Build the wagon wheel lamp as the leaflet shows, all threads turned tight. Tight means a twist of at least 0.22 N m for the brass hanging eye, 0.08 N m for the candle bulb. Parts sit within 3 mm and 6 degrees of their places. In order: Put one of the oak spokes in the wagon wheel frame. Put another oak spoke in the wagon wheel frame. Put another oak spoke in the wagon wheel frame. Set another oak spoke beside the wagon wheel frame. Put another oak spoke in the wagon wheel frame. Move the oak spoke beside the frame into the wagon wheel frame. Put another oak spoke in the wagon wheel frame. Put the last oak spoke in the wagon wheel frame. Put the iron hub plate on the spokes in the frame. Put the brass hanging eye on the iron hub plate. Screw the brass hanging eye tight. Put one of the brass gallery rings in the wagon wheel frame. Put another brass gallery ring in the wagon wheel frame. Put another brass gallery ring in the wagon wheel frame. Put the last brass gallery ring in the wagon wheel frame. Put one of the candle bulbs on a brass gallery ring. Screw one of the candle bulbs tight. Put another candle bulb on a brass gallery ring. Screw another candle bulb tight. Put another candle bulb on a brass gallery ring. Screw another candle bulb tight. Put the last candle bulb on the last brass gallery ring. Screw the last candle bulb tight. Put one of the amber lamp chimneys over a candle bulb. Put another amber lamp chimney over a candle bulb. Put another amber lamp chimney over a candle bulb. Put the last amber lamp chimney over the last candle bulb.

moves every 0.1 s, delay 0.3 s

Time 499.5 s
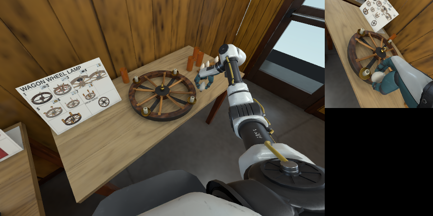C552 R565634392500600500405500531027t515524625i525566626m507566625r490543556l478542550e575596310

R481513496500485500500
R485511496500489500500
R491506497500494500500
hold
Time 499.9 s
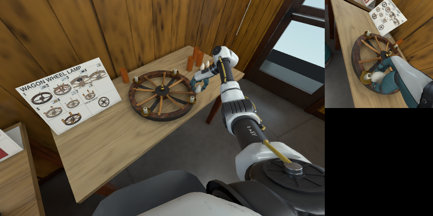C552 R557641392500600500401500511027t515524625i525566626m507566625r490543556l478542550e567594315

hold
hold
hold
hold
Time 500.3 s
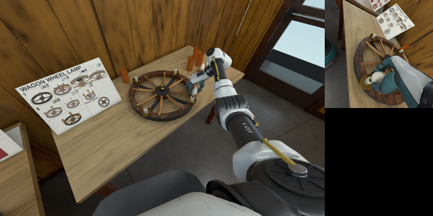C552 R554644391500600499400500504027t515524625i525566626m507566625r490543556l478542550e564592316

R499499499499500499500
R499501499498500498500
R499502499
R499503498
R499503498
